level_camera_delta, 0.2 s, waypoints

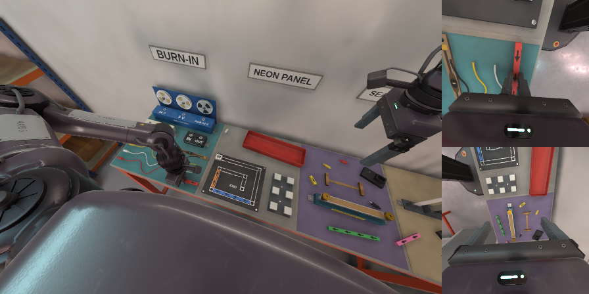R 359 302 211, 0 100 0, 35 0 94, 110. L -168 633 236, 0 100 0, -29 0 -96, 11. Base. Camera 1473, 0 84 54, 100 0 0

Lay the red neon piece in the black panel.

R500500500 L500496500500500500497 B500500500
